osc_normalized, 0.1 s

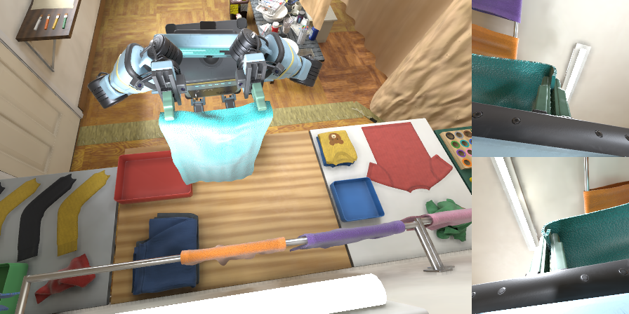R 613 -131 1401, 100 2 -2, -2 -1 -100, 5. L 613 88 1398, 100 1 -3, 3 1 100, 3. Base. Camera 944 -39 1835, -43 9 -90, 16 99 2

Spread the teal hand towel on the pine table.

[0.000, 0.000, 0.000, 0.000, 0.000, 0.000, 1.00, 0.000, 0.000, 0.000, 0.000, 0.000, 0.000, 1.00, 0.009, 0.034, 0.000]
